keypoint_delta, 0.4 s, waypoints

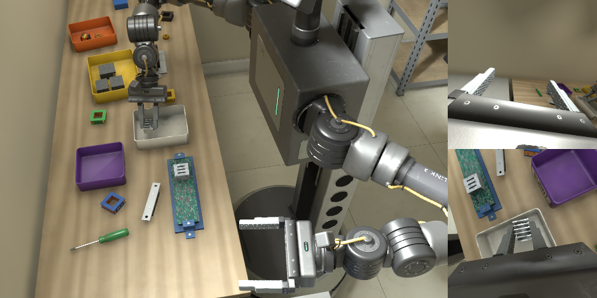R -241 972 934, -2 85 -53, -100 0 4, 30. L 32 721 368, -100 7 4, 4 1 100, 110. Base. Camera 1049, -1 76 65, 100 1 0

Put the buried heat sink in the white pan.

R500552499513499500487500501 L499500500 B500500500
